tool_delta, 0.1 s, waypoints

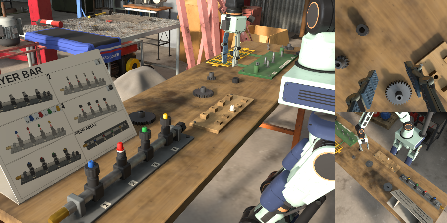R 267 393 1405, -1 100 -1, 51 0 -86, 56. Base. Camera 528, 0 41 91, 100 -1 0

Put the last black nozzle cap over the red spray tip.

R573457550501501468500 B500500500
